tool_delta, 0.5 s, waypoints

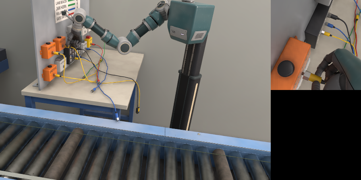R -380 443 1442, -42 83 -37, 13 46 88, 1, tips 17 36 105, 18 59 108, 7 45 63, -10 43 56, -22 42 51. Base. Camera 1486, 4 43 90, 100 -9 0

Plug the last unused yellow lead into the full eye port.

R510499502500500500499t506528479i508470474m500500500r500500500l500500500 B500500500
